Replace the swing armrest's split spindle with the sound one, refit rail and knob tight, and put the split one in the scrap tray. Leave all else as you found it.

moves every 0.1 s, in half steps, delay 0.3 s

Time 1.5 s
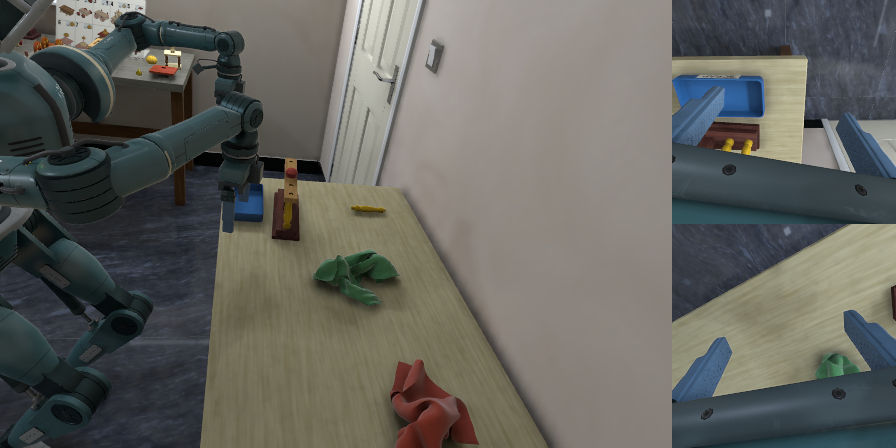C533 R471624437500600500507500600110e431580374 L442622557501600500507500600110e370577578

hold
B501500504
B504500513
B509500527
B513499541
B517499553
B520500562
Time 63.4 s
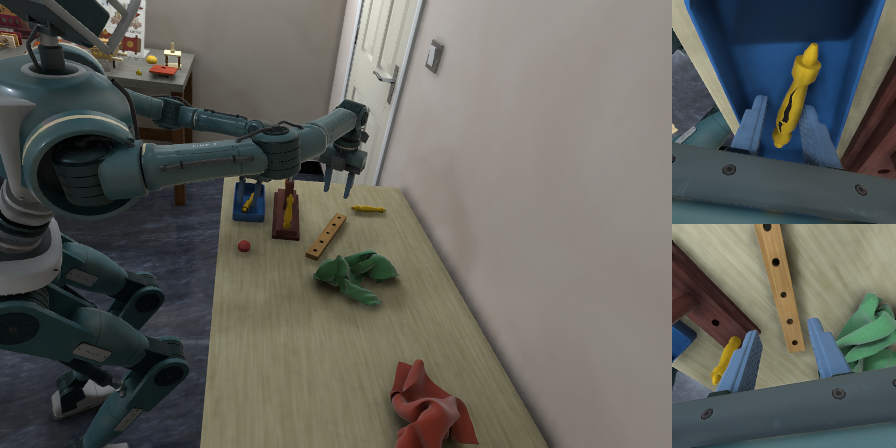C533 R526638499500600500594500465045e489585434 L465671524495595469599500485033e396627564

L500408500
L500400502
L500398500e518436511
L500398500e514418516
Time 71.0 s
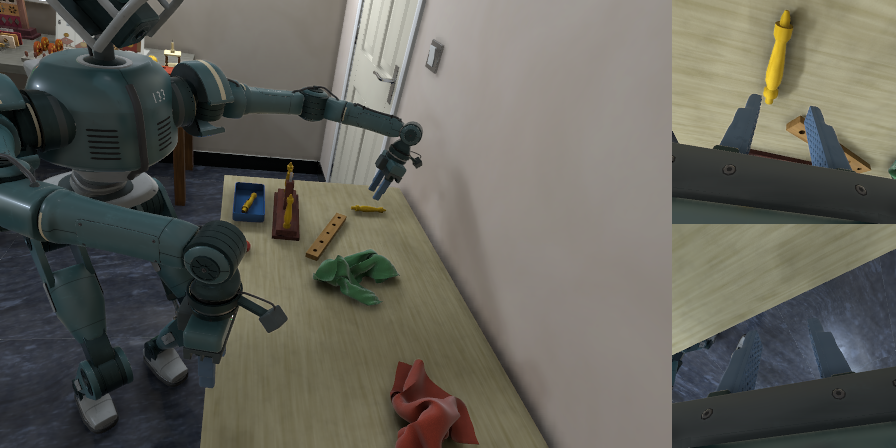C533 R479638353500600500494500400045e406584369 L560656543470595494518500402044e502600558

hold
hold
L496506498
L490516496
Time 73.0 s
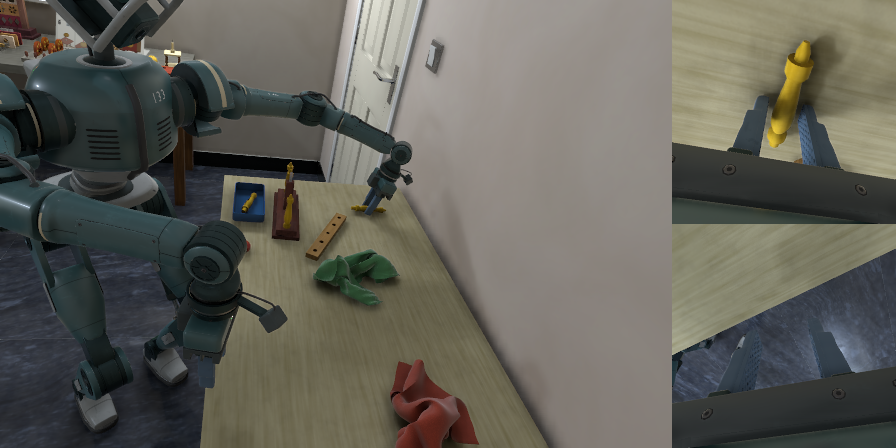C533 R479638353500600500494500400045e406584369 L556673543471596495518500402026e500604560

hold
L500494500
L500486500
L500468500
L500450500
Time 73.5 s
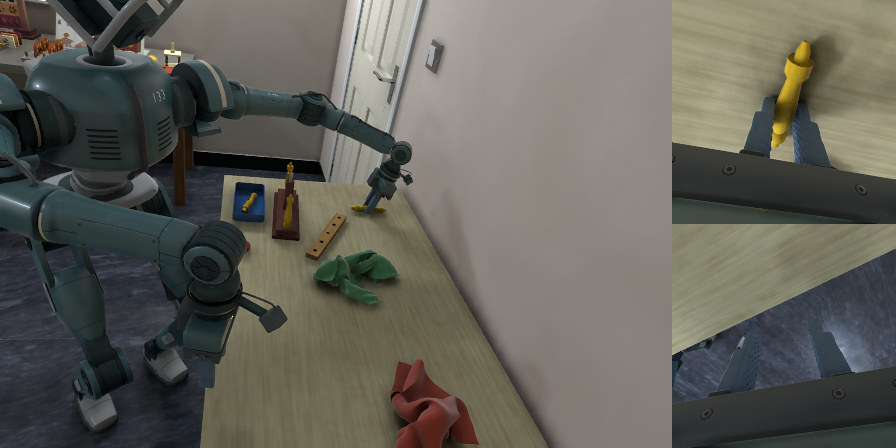C533 R479638353500600500494500400045e406584370 L556673543471595495518500402019e500604560

L500438500
L500438500
L500448500
L500464500500500500500
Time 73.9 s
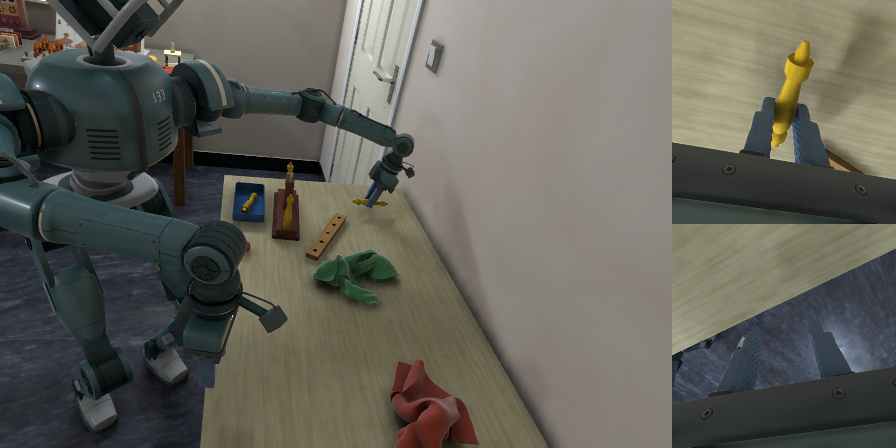C533 R479638353500600500494500400045e406584370 L556665543471596495518500402019e500602561

L500482500
hold
hold
hold
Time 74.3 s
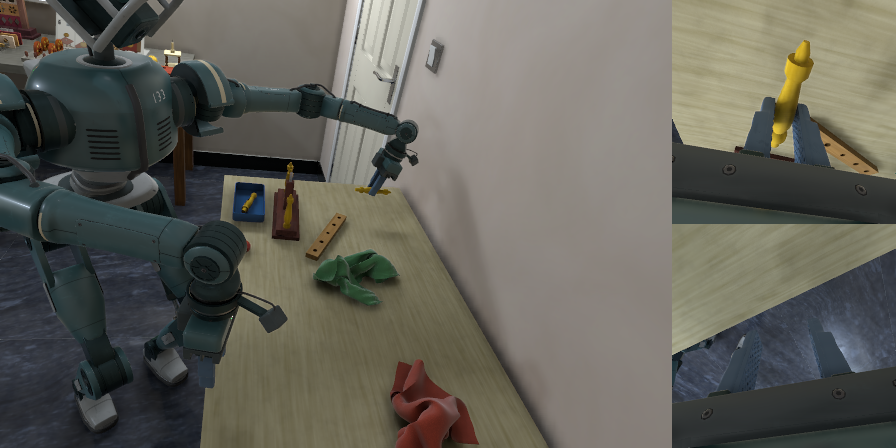C533 R479638353500600500494500400045e406584370 L556655543471596494518500402019e499600563

hold
B500500501
B500499505
B499498511
B499496520
B498494529
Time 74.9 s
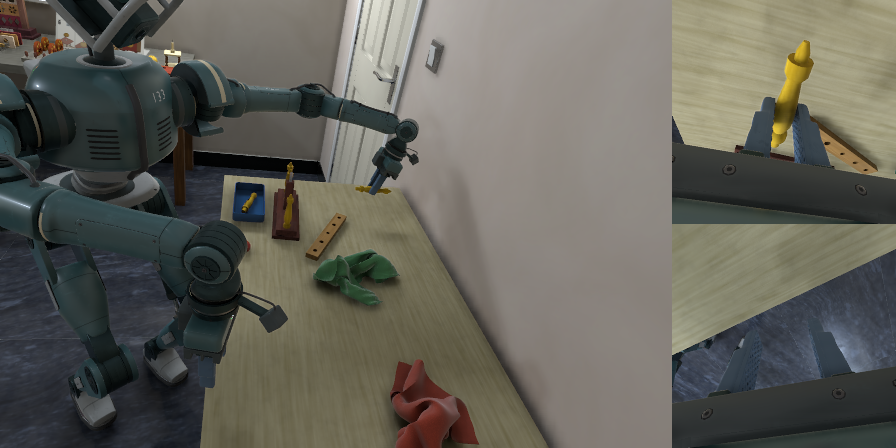C533 R479638353500600500494500400045e406584370 L556655544471596494518500402019e499599563

B498493537
B498491545
B498490552
B497488559
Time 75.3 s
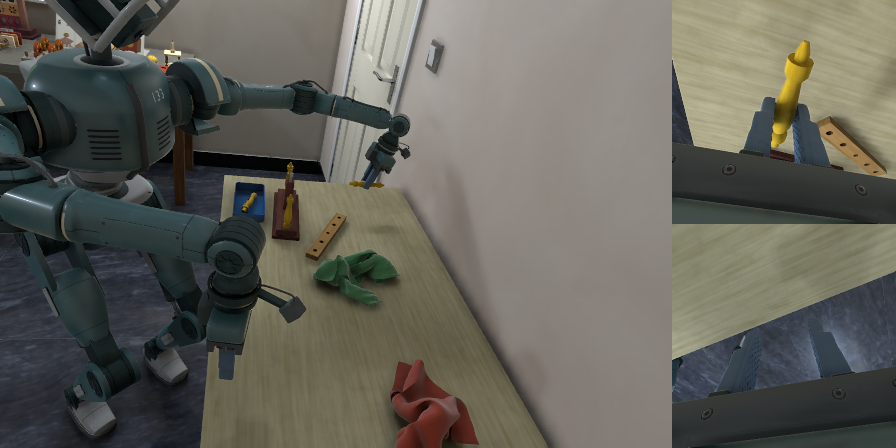C533 R487638359500600500502500400045e413584370 L549655555472596492526500403019e490600570

B496487565
B496486570
B497485575
B497484579
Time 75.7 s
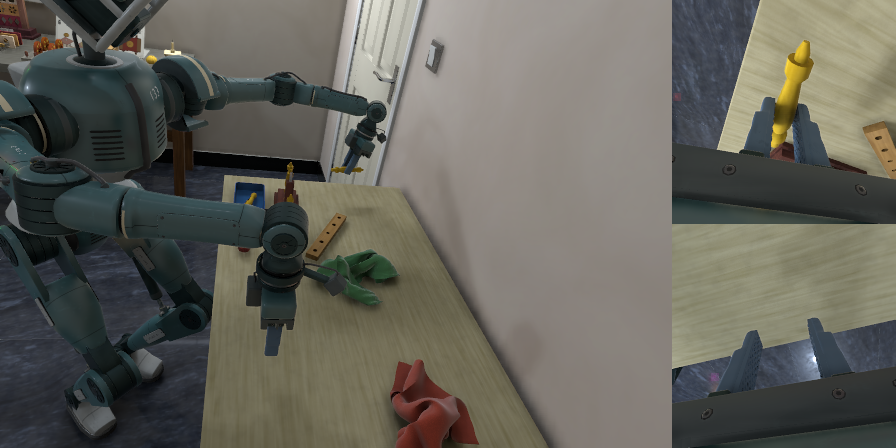C533 R501638372500600500516500401045e424584372 L534655575473596488539500408019e476599579

B496484582
B496483585
B496483586
B496483587
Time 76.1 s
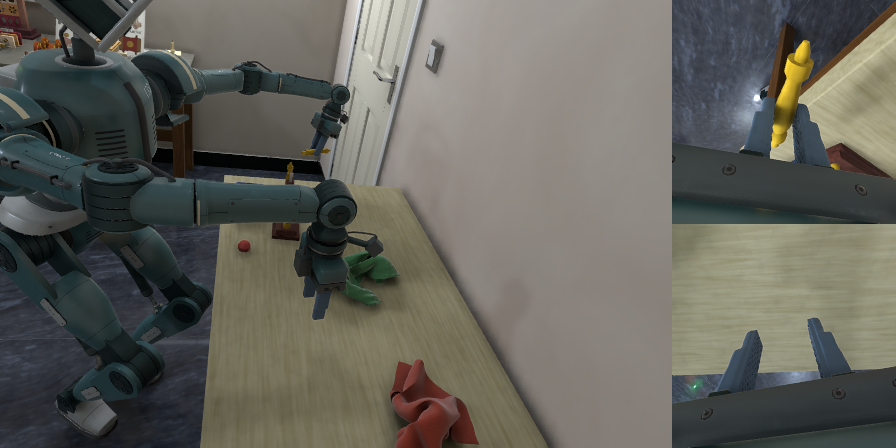C533 R517638395500600500538500407045e441584378 L505655600476596483559500419019e449599592

B496483586
B496483585
B496483583
B497484580
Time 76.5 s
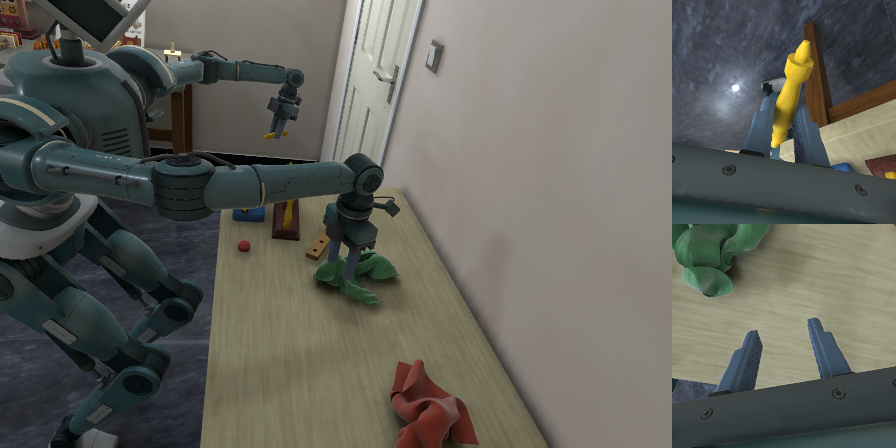C533 R530638429500600500562500421045e464584393 L461655623482596477579500438019e405599599

B497485577
B497486572
B496487567
B497488560
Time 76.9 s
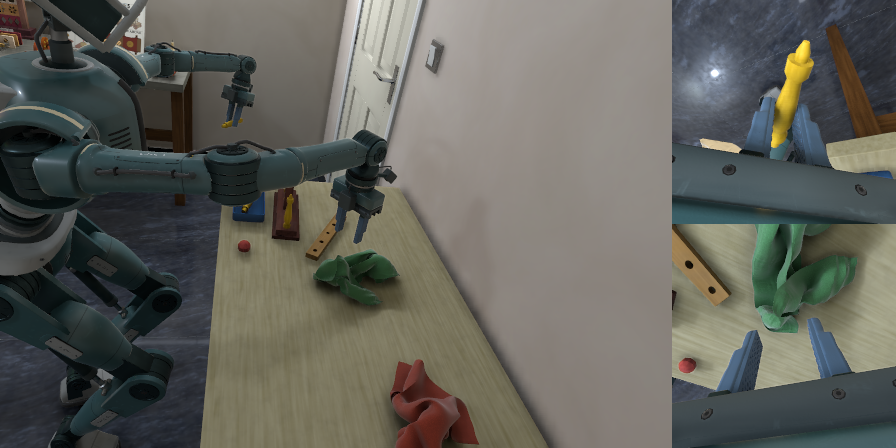C533 R533638456500600500577500436045e475584405 L426655631487596473590500456019e380599597

B497489554
B498491547
B498492539
B498494531
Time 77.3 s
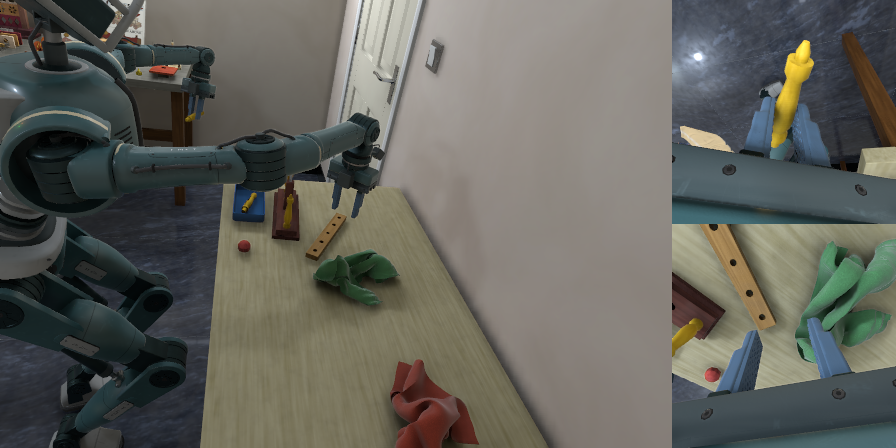C533 R531638482500600500588500453045e485584423 L390655632493596471597500476019e348599588

B499495523
B499497515
hold
hold
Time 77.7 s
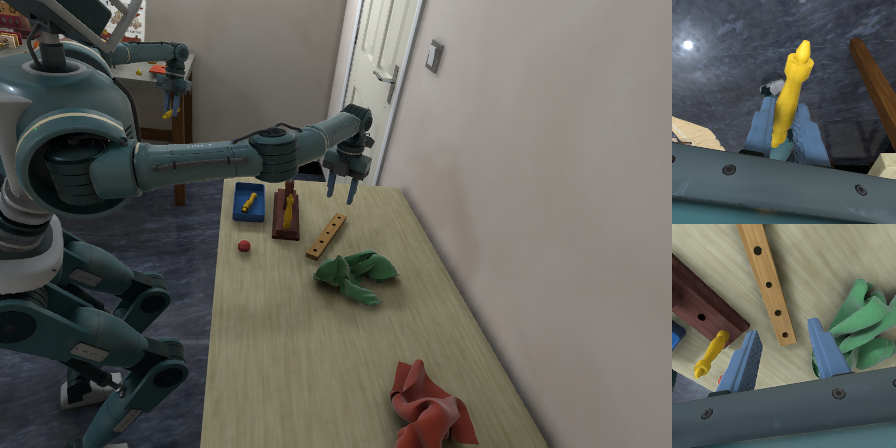C533 R528638494500600500592500461045e488584430 L374655630496596471599500484019e338599583

hold
hold
hold
L508500492
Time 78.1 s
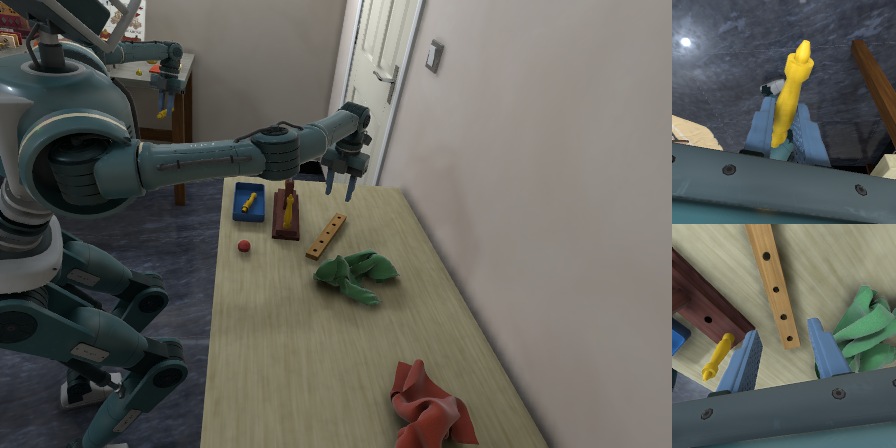C533 R527638496500600500593500463045e488584432 L371655629496596471599500486019e335599581

L515500480
L531500457
L544500437
L559500416
L569500402
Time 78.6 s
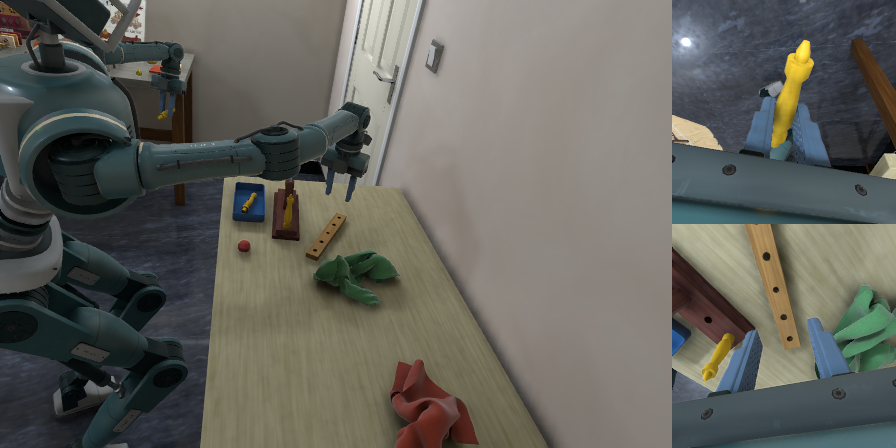C533 R527638496500600500593500463045e488584432 L373655627496596471599500486019e334599581

L577500394500504494500
L581502389500508486500
L583502389503514476500
L583500391505520468500
